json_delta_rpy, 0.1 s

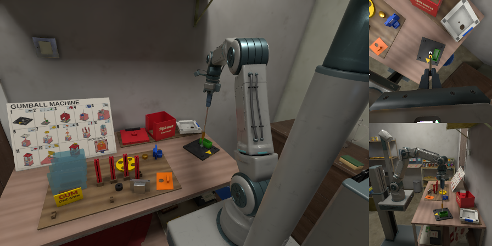R 561 -157 290, 0 0 -100, 66 -76 0, 6. Base. Camera -167 377 615, 78 -43 -45, -44 -89 9

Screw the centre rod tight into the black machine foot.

{"arm": {"position": {"x": 0.8, "y": 0.4, "z": -0.1}, "rotation": {"roll": 0.0, "pitch": 0.0, "yaw": -12.9}, "grip": 0.00}}
